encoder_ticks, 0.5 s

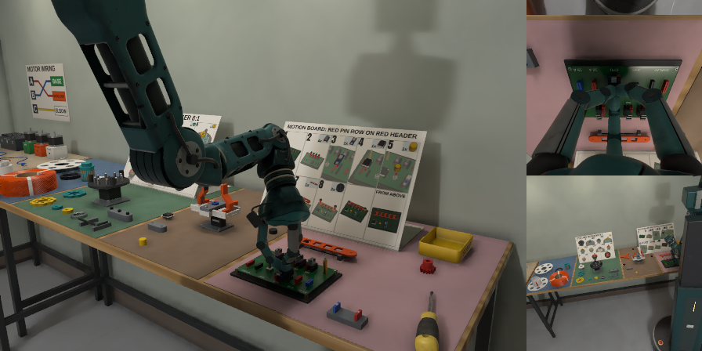R joints -17 15 78 -36 -113 -66, 433 42 42, 0 -1 -100, 27 96 0, 0, tips 0 -4 151, 8 5 150, -8 4 149. Torso joints 780. Base. Camera -70 -546 414, 59 77 -24, 79 -61 -2
1857,2221,2937,1633,766,1294,0,0,-4,151,8,5,150,-8,4,149,780,0,0,2048

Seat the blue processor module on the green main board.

1857,2223,2932,1635,769,1294,26,0,-20,152,17,10,152,-21,12,153,780,0,0,2048
